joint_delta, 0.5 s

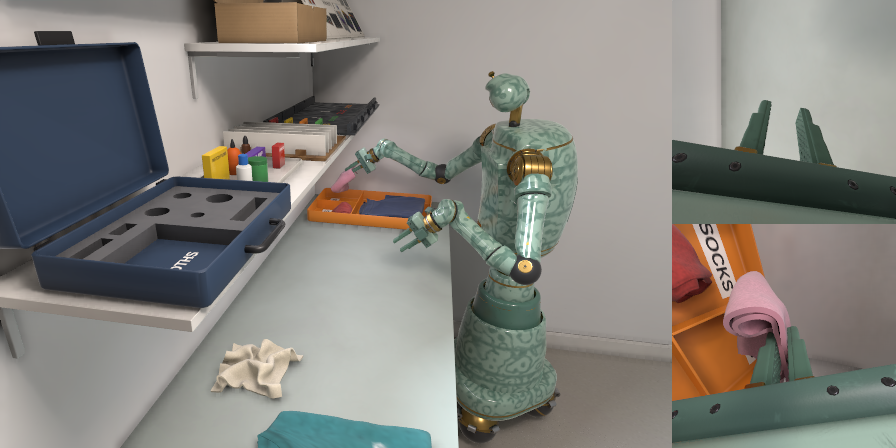R joints 43 33 -6 87 46 -74 -59, 682 -423 998, 83 -9 -55, 55 -7 83, 9. L joints 10 38 -18 136 44 -89 -34, 468 230 926, 75 -14 -65, -64 12 -76, 29. Torso joints 316. Base. Camera 575 1712 1606, 7 -92 -38, -100 -8 0

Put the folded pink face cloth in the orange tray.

R547519498351511602397495 B500500500
